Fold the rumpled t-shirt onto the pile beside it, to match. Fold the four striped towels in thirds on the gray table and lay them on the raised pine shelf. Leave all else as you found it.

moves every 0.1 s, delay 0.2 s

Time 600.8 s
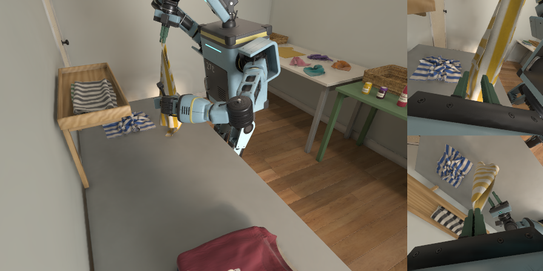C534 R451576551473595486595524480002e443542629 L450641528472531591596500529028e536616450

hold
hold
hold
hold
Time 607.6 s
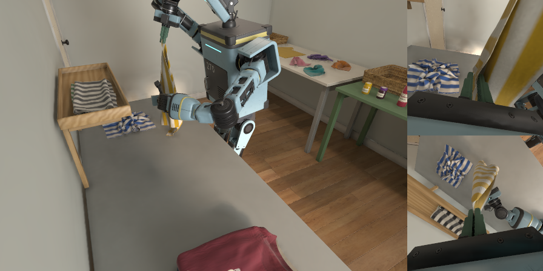C534 R451576551473595486595524480002e443542629 L443648549472531591596500529022e522623459

L500498492500500500500
L501496486
L503493481500500500503
L505492475
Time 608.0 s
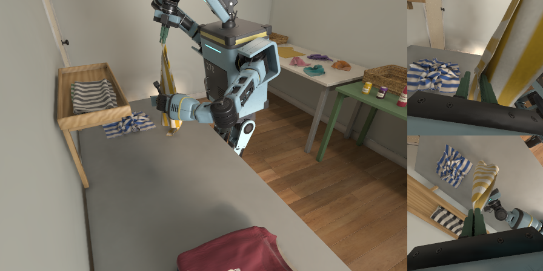C534 R451576551473595486595524480002e443543629 L442647546473531591596500529022e523622458

L506491470
L506489466e518491489
L506489466e517490489
L504493478
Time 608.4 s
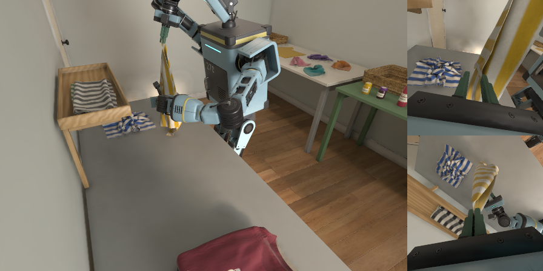C534 R451576551473595486595524480002e443543629 L445643533473531591596500529025e530619454

L502499492
R500499501
L500499501
hold
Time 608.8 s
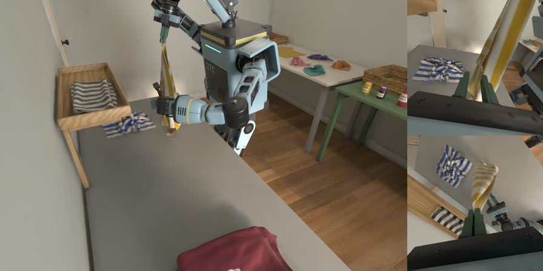C534 R451576551473595486595524480002e443543629 L446641528473531591596500529025e533618452

hold
R499499499498506500500 L502500496
R498497499496512499500 L505499493500499500500
R499496499496515498500 L507499491500498500500
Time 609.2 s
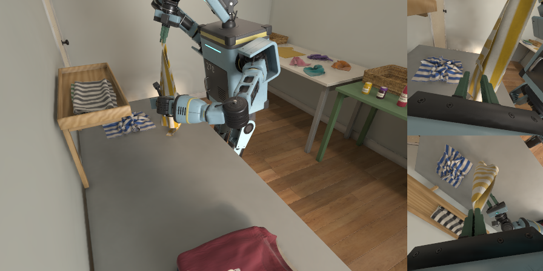C534 R451576551472595486594524477002e443542629 L447641527473531591596500529025e534618452

R499497499496516498500 L507499491
R498497499496516498500e505494502 L507499491500499500500
R498497499495515498500 L506499492500499500500
R498496499495515498500 L506499492500499500500
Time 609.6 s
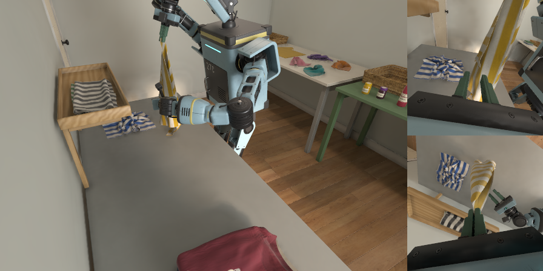C534 R451574550472595487587519455002e444541629 L450641523471531590595500531025e538617450

R498497500495516498500 L506499492500499500500
R499497500495516498500 L506499492500498500500
R499497499496516498500 L506499493
R498497499496516498500e505495499 L505499494500499500500
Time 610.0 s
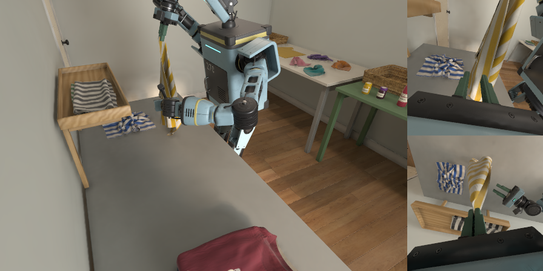C534 R450573550472595486575512435002e445539629 L452640520469531590594500533025e542617448

R498498499496515498500 L505499495500499500500
R498498499495515498500 L505499495500499500500
R498499499495516498500 L505501495500499500500
R498498499495516498500e505494502 L504500496500499500500
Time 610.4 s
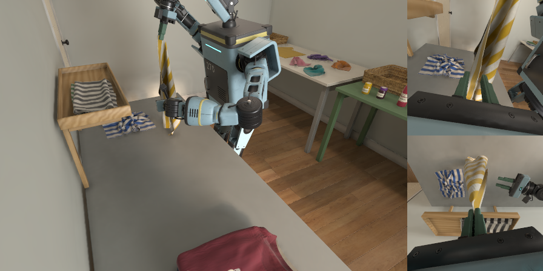C534 R449572550472595486558505419002e447538629 L455640518467531589594500535025e546616448

R498498499496515498500 L503500496500498500500e505496497
R499499500496515498500 L503500497
R499496500495516498500 L503497498500499500500
R498500500495517497500 L503501499500498500500
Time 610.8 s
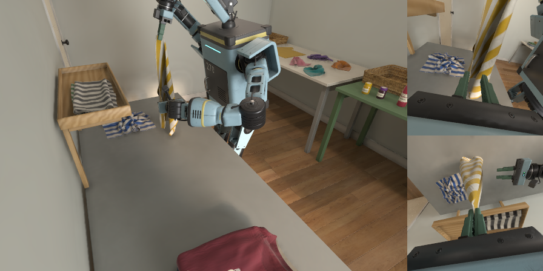C534 R449571549472595487538498407002e449536630 L456640516465531588593500537025e549615447

R498500499495518497500 L502501499500497500500
R498499499495518498500 L502500499
R498499499494518498500 L502500499500498500500
R498499499494519498500e504494501 L502500499500497500500
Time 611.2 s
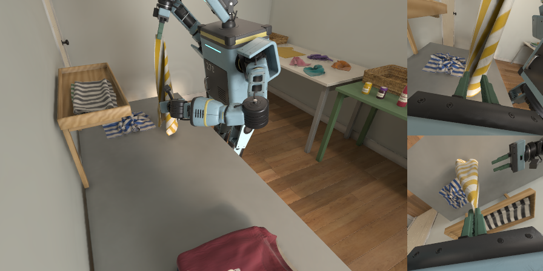C534 R448571549472595487512490401002e450535630 L457640516463531587592500539025e551615446

R498499499495519498500 L502500500500497500500
R499499499495518498500 L502500500500498500500
R499500499495518497500 L502501499500498500500
R498499499494518497500e506495500 L501500499500497500500
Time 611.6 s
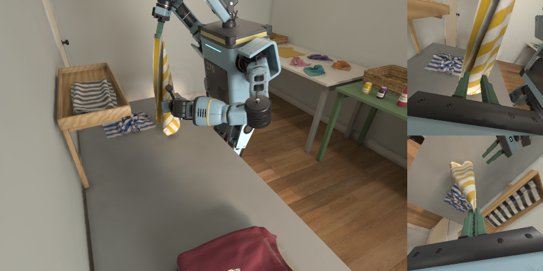C534 R447571549472595487484482403002e452533630 L458640515459531586590500543025e553614446

R498499499494519497500 L502500500500497500500
R499499500495519498500 L502500500500498500500
R499499500495518498500 L502499499500498500500
R498500499494518498500 L502500500500497500500
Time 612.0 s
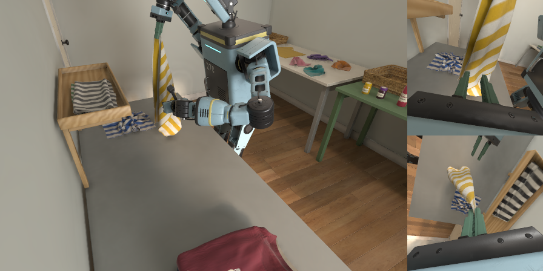C534 R446570548472595487457476413002e453532630 L459640515456531584589500546025e555614445

R497500499494519497500e505496501 L502500500500497500500
R498499500495519497500 L502500500500498500500
R499499499495518498500 L501500499500498500500
R498500499495518498500 L501500500500497500500
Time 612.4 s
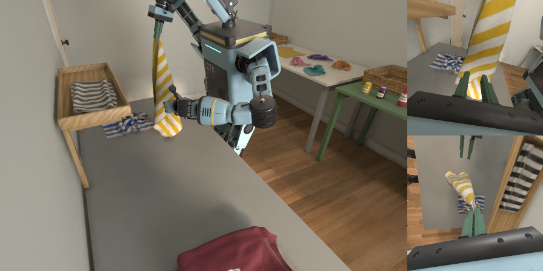C534 R445570548473595487434472430002e455530630 L460640515453531583587500550025e558613445

R498500499494518498500 L502500500500497500500
R498499499494518498500e500500500 L502500500500498500500
R499499500495519497500 L502500500500498500500
R498500499495519497500 L501500500500497500500
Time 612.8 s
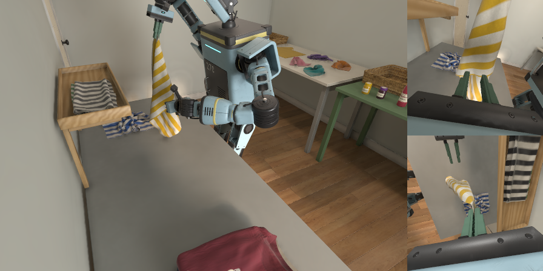C534 R445570547472595486417469453002e456529630 L460640515450531581585500553025e559613445

R498500499494518498500 L501499500500497500500
R499500499494518498500 L501500501500498500500
R499500500495517498500e497502498 L501500501500498500500
R499500499497511498500 L501500500
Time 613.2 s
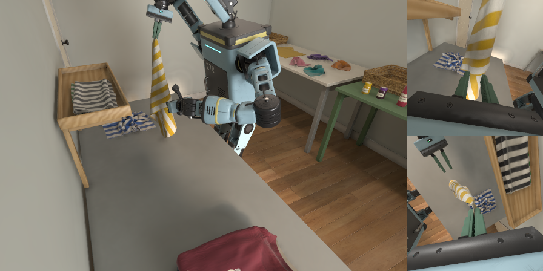C534 R444570547472595486407470480002e457529630 L461640515447531579583500556025e561612445

hold
hold
hold
hold
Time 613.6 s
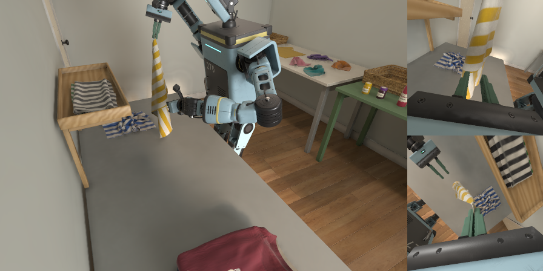C534 R444570547473595486405472490002e456530630 L461640515446531578582500557025e562612445

hold
R500500500500502500500
R499500500498508499500 L500500500500499500500
R499499500495515498500 L501500501500498500500
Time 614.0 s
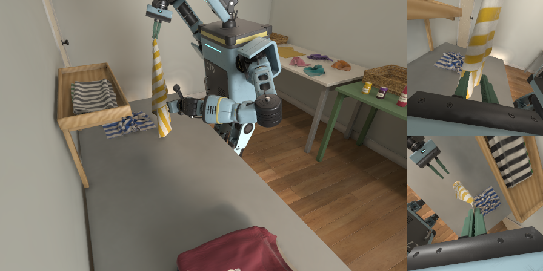C534 R444570547473595487405472491002e456530630 L461640515446531578582500557025e562612445

R499499500494518498500 L502500501500498500500
R499500500494518498500e496503499 L502500501500498500500
R499500499495518497500 L502500501500497500500
R498501499495519497500 L501500501500497500500
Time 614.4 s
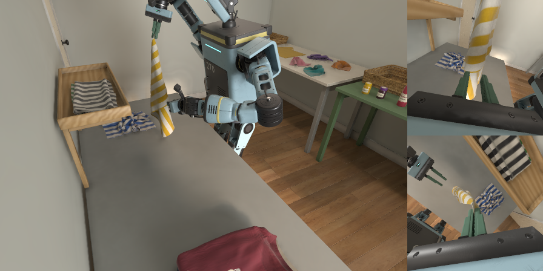C534 R443570547472595486405475516002e456530630 L462640516444531577581500559025e563611445

R499499499495519498500 L501499501500498500500
R499500499494518498500 L502500501500498500500
R499500499494518498500e497502500 L502500501500498500500
R498500500494519497500 L502500501500498500500
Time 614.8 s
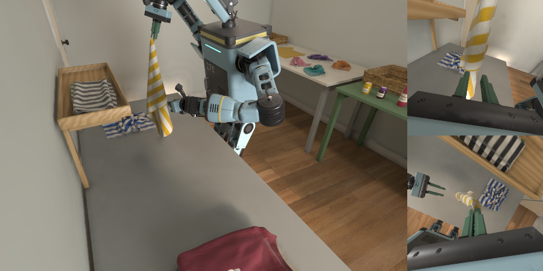C534 R443570546473595486412481543002e457529629 L462640516441531574578500562025e564611445

R498500499495519497500 L501501501500497500500
R498501499495518498500 L502501502
R499500499495518498500 L502499502500498500500
R499499500494519498500 L502500501500497500500
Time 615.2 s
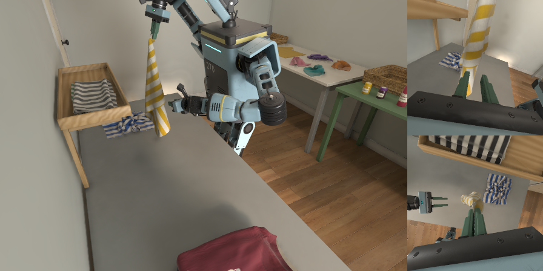C534 R442570546473595486427489567002e456530629 L463640517438531572576500565025e565610445

R499499500494519497500e499501500 L501500501500497500500
R499500499494518497500e495504500 L501500502500498500500
R498501499495518498500 L501501501500498500500
R499498499495518498500 L500498501500498500500
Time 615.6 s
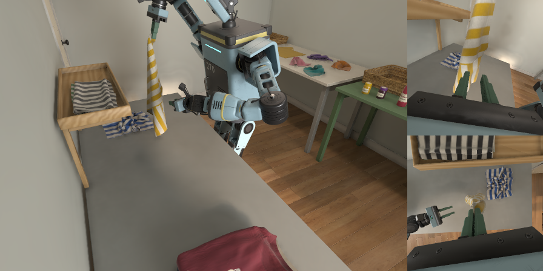C534 R441570546473595486448498585002e456530629 L464640517436531570574500568025e566609444

R499500499495519498500 L501500501500498499500
R499500500494519498500 L501500501500498500500
R499500500494518498500e496503501 L500500501500497500500
R499500500494518497500
